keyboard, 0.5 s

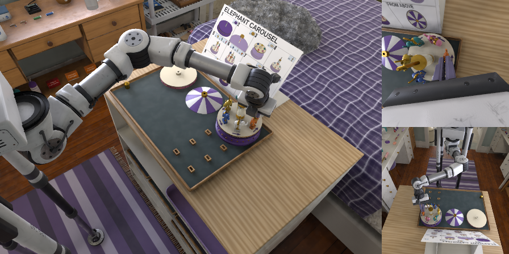R 227 715 623, 21 92 32, 84 0 -54, 4. Base. Camera 858, 0 79 62, 100 0 0

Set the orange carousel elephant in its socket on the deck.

> f3 z15
